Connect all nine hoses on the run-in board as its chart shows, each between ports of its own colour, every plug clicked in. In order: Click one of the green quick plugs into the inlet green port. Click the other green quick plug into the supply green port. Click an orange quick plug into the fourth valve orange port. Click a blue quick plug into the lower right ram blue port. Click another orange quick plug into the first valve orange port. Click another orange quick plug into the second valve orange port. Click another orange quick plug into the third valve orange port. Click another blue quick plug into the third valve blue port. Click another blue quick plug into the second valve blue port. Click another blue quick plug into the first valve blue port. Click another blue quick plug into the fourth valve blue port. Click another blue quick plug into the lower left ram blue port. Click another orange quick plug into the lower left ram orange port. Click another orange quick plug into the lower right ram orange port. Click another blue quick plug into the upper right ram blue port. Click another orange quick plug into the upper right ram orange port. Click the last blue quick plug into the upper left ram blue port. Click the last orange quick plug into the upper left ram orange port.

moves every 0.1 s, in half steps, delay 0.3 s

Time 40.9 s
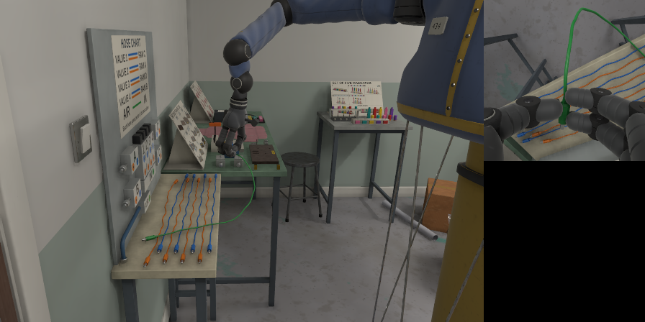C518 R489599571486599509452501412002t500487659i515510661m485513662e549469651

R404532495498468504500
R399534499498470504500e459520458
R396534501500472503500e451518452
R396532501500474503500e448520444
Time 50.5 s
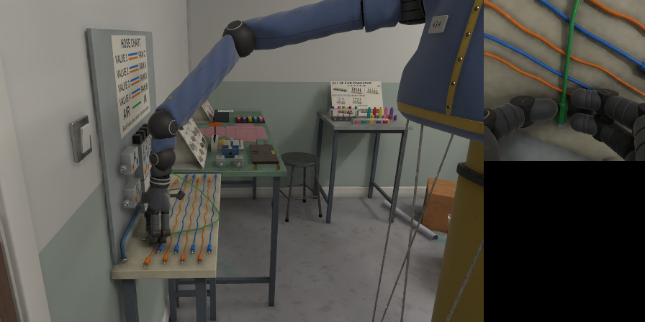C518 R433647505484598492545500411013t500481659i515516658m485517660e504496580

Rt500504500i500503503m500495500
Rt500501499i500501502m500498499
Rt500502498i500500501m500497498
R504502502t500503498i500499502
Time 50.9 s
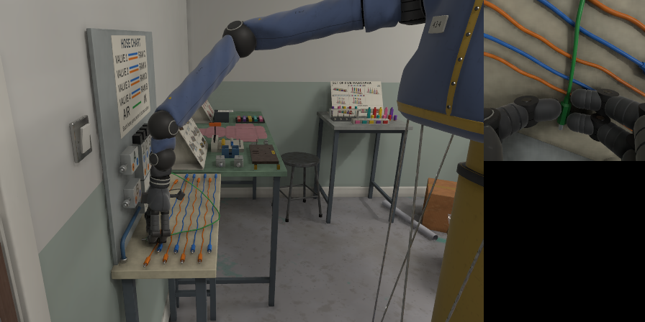C518 R433647505485598492545500411007t500485659i515516657m485513660e504496580

R504490502m500496498
R503480500t500504498i500498501
R504472499m500495498
R504470499t500505497i500497499
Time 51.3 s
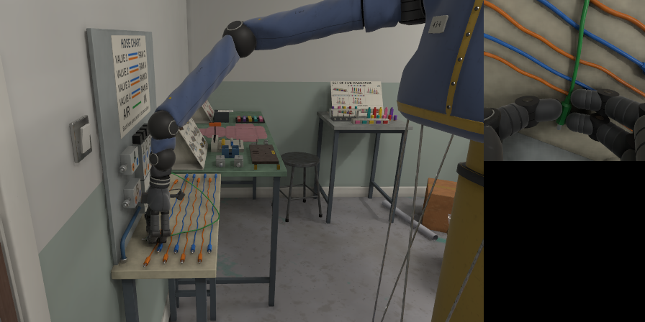C518 R433647505485598492545500411006t500486658i515516657m485513660e504496580

R503468497m500494498
R502472496t500506497i500497499m500494497
Ri500497499m500493497
R503496497t500507496i500496499
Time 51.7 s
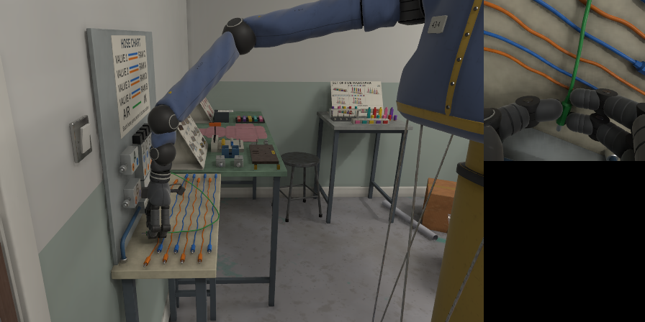C518 R433642506484598492545500411005t500486658i515515659m485513660e505493583

Ri500496498m500492496
Rt500508495i500496498
R506500501
R510494510500504500500t500509495i500495498m500491496
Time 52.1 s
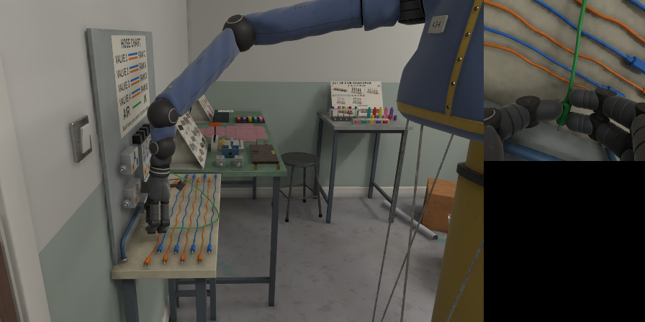C518 R433639505484598492545500411004t500487659i515514659m485513660e505491583

R515490522500508500500
R522484544499512498500t500510494i500494497m500490495e510502528
R528482567500518497500
R527482588500522497500t500511493i500493496m500489494
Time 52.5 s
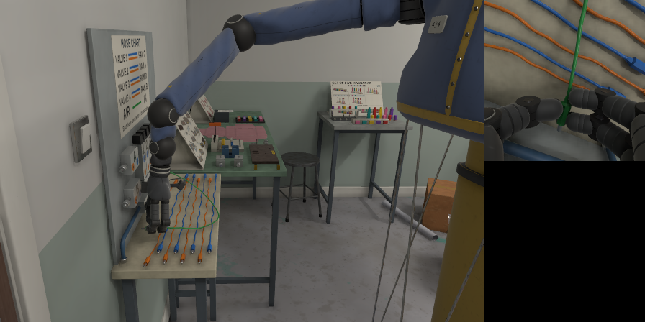C518 R433639506484598493544500410004t500487659i515514659m485513660e505491584

R522486601502524499500t500512493m500488494
R513488610502526496500e528508557
R504492607502526496500t500513492i500492496e523506545
R490492590500522497500m500487494e517508530
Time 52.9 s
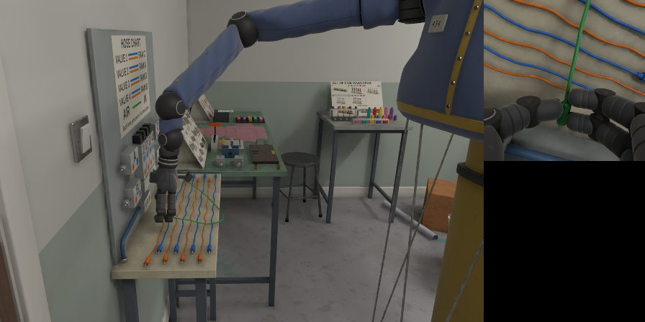C518 R438635519484599494533500406004t500487659i515513659m485513660e509488596

R482494571502518499500e506514511
R475496546502512499500
R478498523502506499500
R483498508
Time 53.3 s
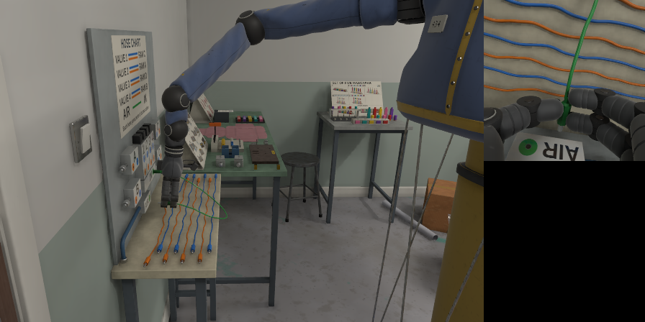C518 R438633541485599497516500401003t500487659i515513659m485513661e515486610

R490498500
hold
hold
hold
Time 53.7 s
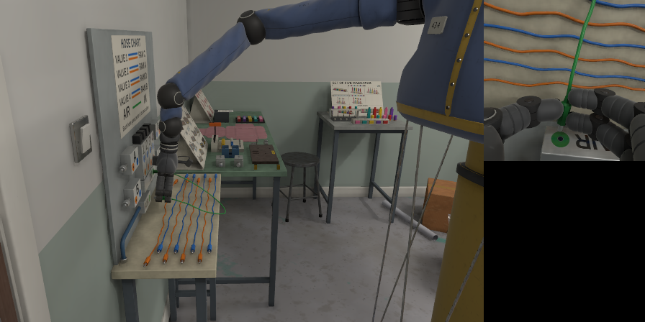C518 R433633548486599498511500401003t500487659i515513659m485513661e516486610

R500500497500498497500
R496498495501496494500
R493496495501494494500
R492496496501494494500
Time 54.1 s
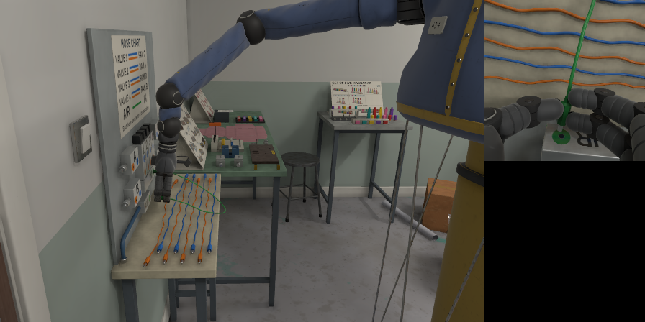C518 R432633548486599499511500401003t500487659i515513659m485513661e516486610

R493498498501496494500
R493498498
R493500498
R496500498
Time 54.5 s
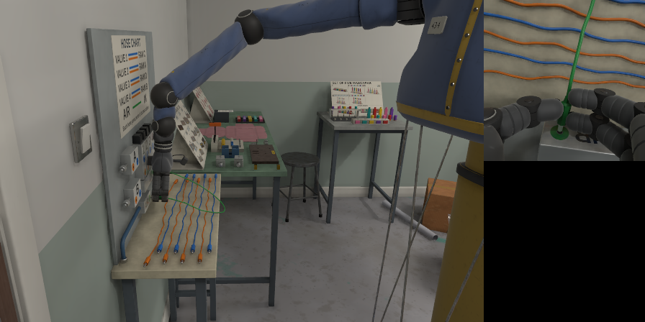C518 R430632548490600498515500401003t500487659i515513659m485513661e514486607

R497498500
R499498498t500515490i500490494m500485492
Rt500516489i500489494m500484491
Rt500518488i500488493m500483490
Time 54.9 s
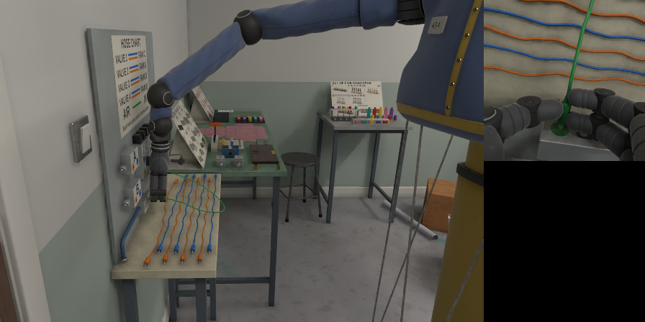C518 R429632548491600498515500401003t500487659i515513659m485513661e513486605

hold
R496498498
R490498498i500487493
R488498497
R488496497
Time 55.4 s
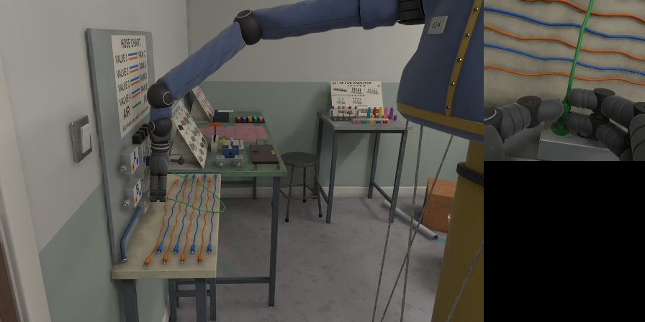C518 R429632548491600498515500401003t500488659i515513659m485513661e513486605

R485496497
R482496497
R486496496
hold
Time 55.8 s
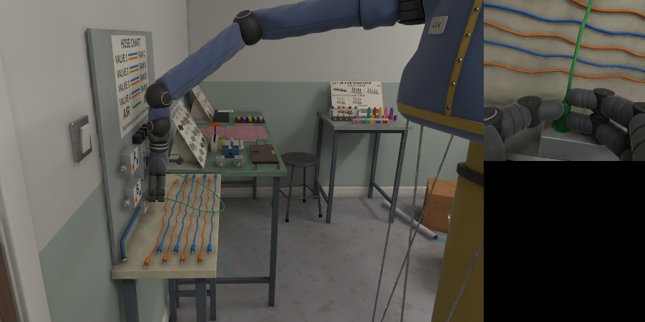C518 R427633548492600499515500401003t500488659i515513660m485513661e512486604

hold
R497496497
R503496497m500482490
R505496496t500513491i500491495m500487493
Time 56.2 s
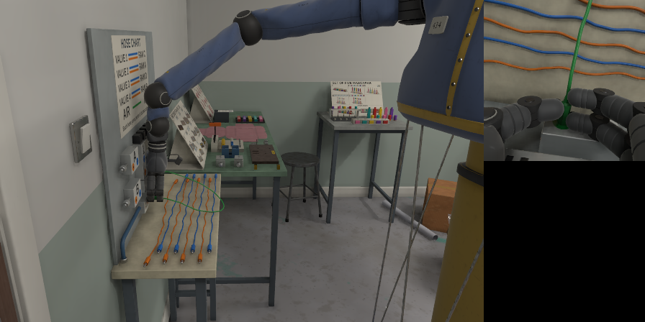C518 R426633548491600499515500401002t500488659i515513660m485513661e512487603

R505496496t500502496i500499498m500497497
Rt500495499i500504500m500503499
Rt500494500i500505501m500505499
Rt500494500i500505501
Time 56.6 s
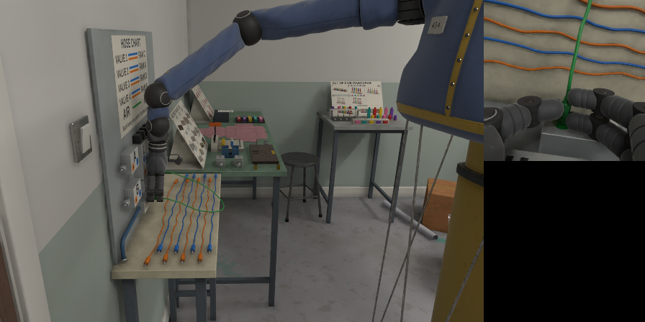C518 R426632548491600499515500401003t500488659i515513660m485513661e512486604

Rt500497500i500502500
Rt500499500m500501500
R504498499
R507488499
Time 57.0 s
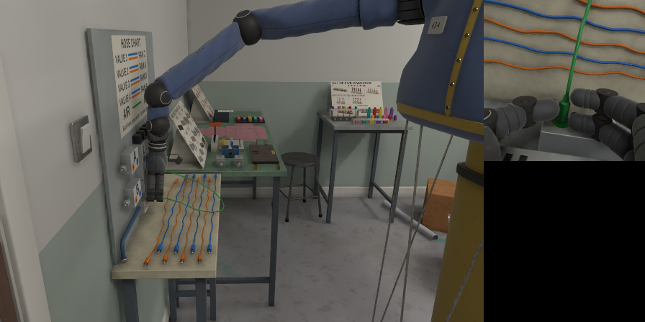C518 R427632548491600498515500401012t500482659i515517660m485516660e512486604

R510478500
R508476501500504500500e494504487
R508478507500508500500
R509470511498516501500
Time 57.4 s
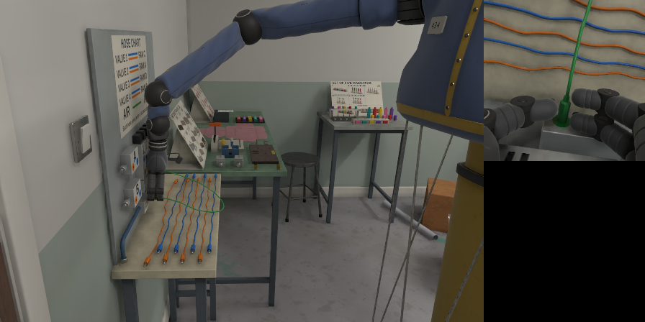C518 R427630548491600498515500401014t500481659i515517660m485517660e513485605

R514460517498522501500
R518446522498530501500
R521440529498536501500
R521446539498538501500
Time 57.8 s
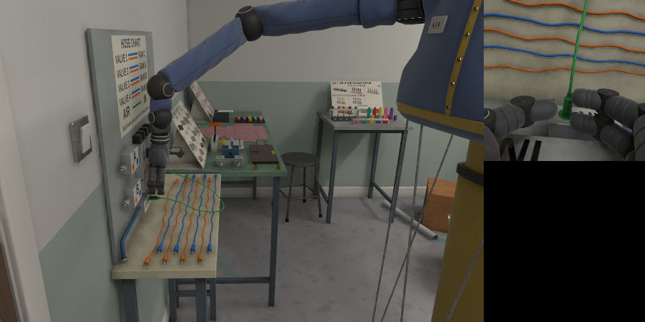C518 R428625550490599498507499400014t500481659i515517660m485517660e514483608

R520456548496538501500e521496532
R519472556497540503500
R518482565498540501500
R521492571498540501500
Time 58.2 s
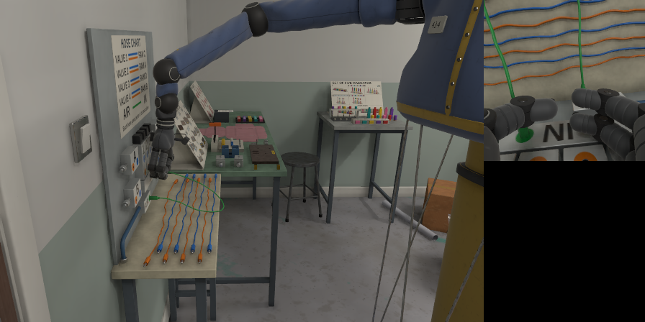C518 R432613557488599499481497402014t500481659i515517660m485517660e520479618

R520498576498540501500
R518504577500540503500
R516510574498540504500
R514520568498540504500e513522513
